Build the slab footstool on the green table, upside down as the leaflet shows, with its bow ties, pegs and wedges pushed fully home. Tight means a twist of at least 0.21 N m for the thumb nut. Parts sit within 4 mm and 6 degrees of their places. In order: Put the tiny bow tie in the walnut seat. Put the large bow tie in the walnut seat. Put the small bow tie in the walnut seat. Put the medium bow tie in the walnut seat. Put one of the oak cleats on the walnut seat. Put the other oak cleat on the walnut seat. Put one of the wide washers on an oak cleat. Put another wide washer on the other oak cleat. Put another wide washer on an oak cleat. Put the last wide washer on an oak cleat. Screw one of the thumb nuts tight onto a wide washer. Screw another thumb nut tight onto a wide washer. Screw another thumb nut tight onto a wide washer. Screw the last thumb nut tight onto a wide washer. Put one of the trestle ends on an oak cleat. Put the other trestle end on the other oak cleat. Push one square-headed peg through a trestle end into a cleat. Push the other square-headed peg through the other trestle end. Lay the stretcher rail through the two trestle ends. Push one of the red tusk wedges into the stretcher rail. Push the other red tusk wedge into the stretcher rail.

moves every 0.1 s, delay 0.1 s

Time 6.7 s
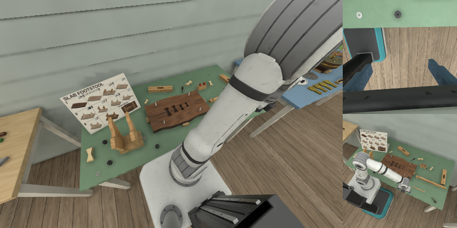C554 R609627341499600500589501546110e546516298

hold
R493499503500499500500
R482499509500498500500
R468498516500496500500
R456498521500494500500
R450499524500493500500
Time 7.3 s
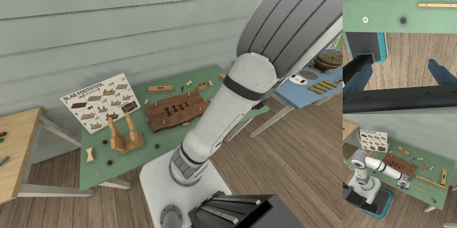C554 R597627347500600500586501551110e539514297

R447500525500493500500
R446502526501493501500
R445505526501492501500
R446507526500492501500
R446509527500493500500
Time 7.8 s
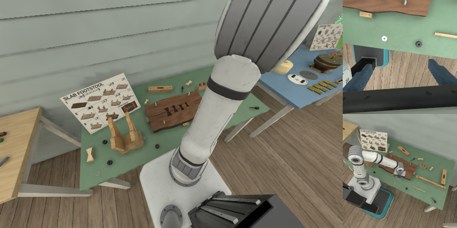C554 R568629361500600499578500563110e530513298

R447512526501493501500
R447514526501492501500
R448516526501492501500
R448519526500493501500
R448520525500493501500
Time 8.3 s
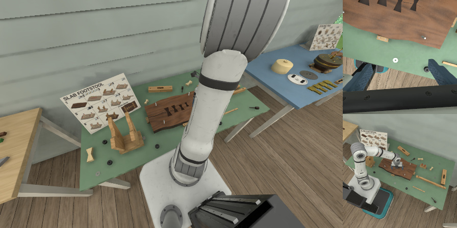C554 R540636374500600499569500573110e525515307

R449521525501492501500
R449521525501492501500
R449521526500493501500
R448521526500493501500
R448521525501493501500
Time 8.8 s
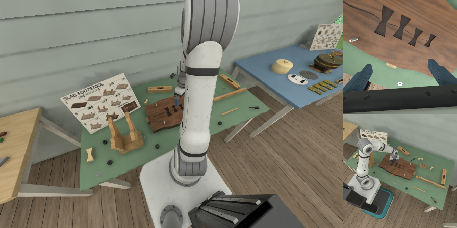C554 R513648387500600499558501581110e516521323

R449521525501493500500
R449521525500492500500
R449522526500492501500
R449522525501493501500
R449522525501493501500
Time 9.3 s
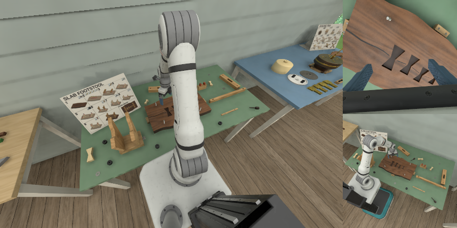C554 R486659400500600500547500588110e503532339

R448522525501492501500
R449522525500493501500
R449522525500493500460
R450522525501493500460
R451522524501493501460
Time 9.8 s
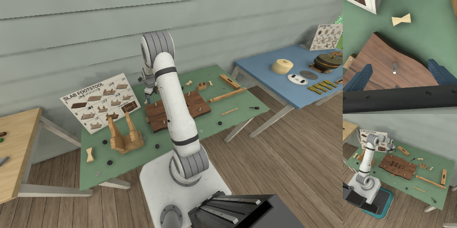C554 R459671413501600500534500594106e487548351

R459519521500494501460
R468515517500495501500
R480509511501497500500
R491503504
hold
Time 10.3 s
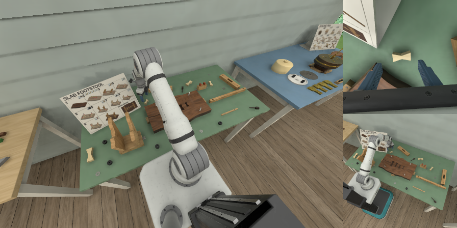C554 R444678420501600500527500596066e478560356

hold
R501500500500500501500
hold
hold
hold
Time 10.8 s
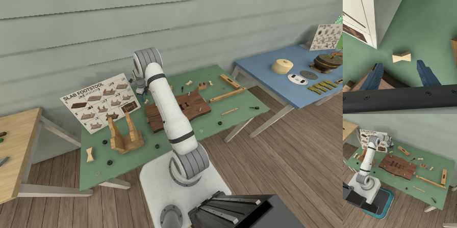C554 R444678420500600500527500596066e478560356

R500507501
R501515501
R502521501
R502522501
R502520502
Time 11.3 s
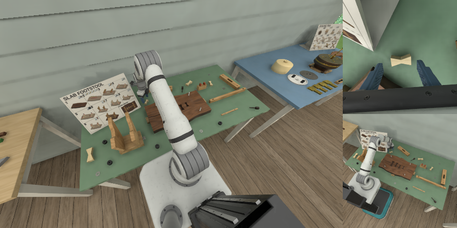C554 R445685421500600500527500596066e478565358

R501518501
R501510501
R500503500
hold
R500500500500500500460
R500500500500500500460
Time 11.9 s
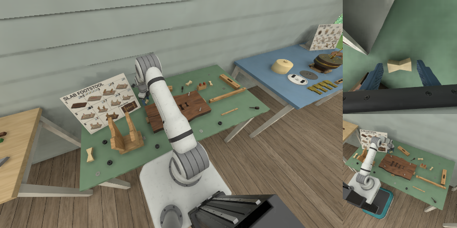C554 R445690421500600500527500596066e477568360

R500500500500501500460
R500499499500500500460
R500499499500500500460
R500499500500500500490
R500500500500500500490
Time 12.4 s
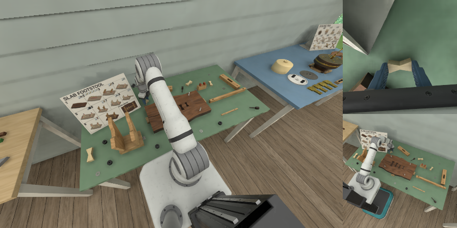C554 R445690421500600500528500596045e477568360

R500500500500500500490
hold
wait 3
R503488499500499500500
R508476499500498500500
R521467497500494500500
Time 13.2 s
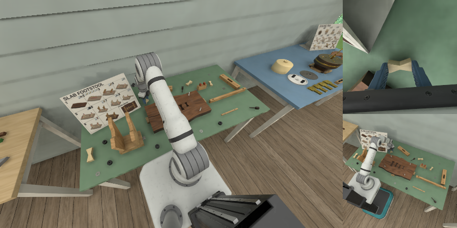C554 R446685421500600500526500597045e479564359

R535464494500491500500
R545464493500489499500
R549467493500488499500
R552475492500487499500
R555481492500487499500
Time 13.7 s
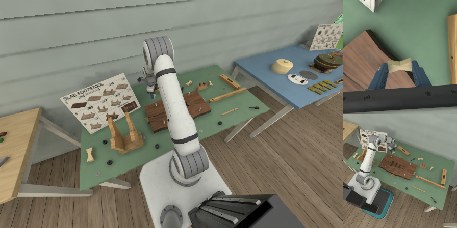C554 R469668418500600501506499600045e493546352

R558487492499487500500
R559491492499488500500
R559496492500488499500
R559498491500488499500
R559501491500488499500
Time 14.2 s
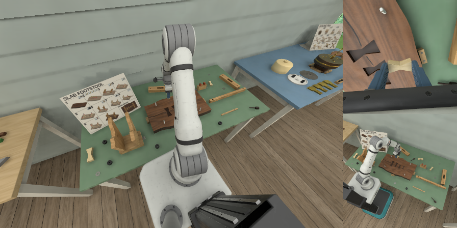C554 R501664413500600500483500598045e510538348

R559504492500488499500
R556507492500488499500
R553509492500488499500
R544510494500490499500
R532509496500493500500
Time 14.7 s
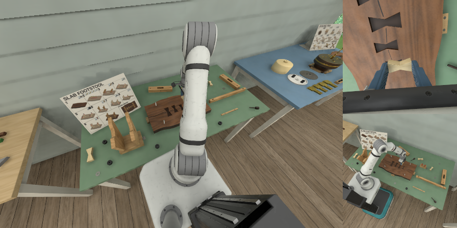C554 R529668409500600500462500592045e524538348

R516505498
R505501499
hold
hold
R499508499
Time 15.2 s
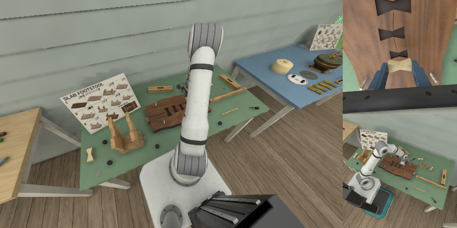C554 R533669409500600500459499591045e527539349

R499517499499500500500
R498521499
R499520499
R499516498
R500511500
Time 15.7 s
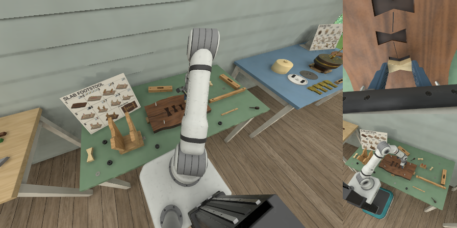C554 R533679408500600500459500591045e527544354

R500508500
R500508500
R500508500
R500510501
R500505500
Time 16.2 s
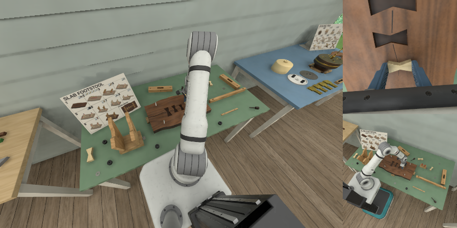C554 R533683408500600499459500591045e527547356

hold
hold
R500501500
R500499500500500500513
hold
hold
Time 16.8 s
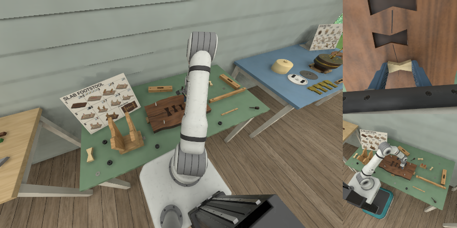C554 R533683408500600499459500591050e527546356

hold
R500497500
R498488498
R493478495
R478474488
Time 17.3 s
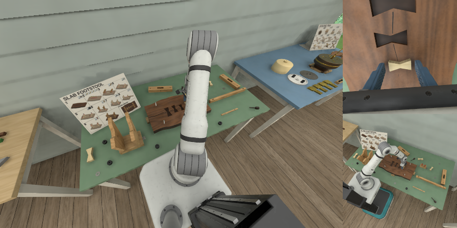C554 R531678407500600500459500591058e526543353

R463475479
R455476474
R454476473499500500540
R454476473499500500540
R453476473500499501540
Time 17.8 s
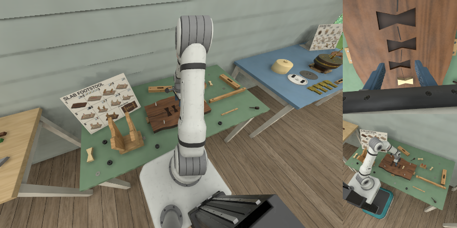C554 R509665394500600499460501591064e514531339

R452476473500499501540
R453476473499500501535
R453476473499500500500
R453476473
R453476472500499501500
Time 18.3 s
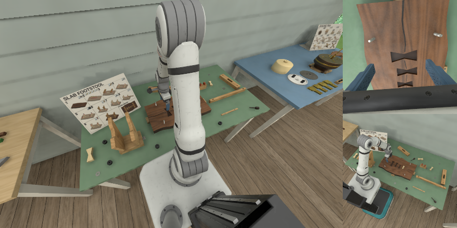C554 R484652380501600500459501591108e504522323

R453477472
R453477472
R452477472
R452478472
R451480472
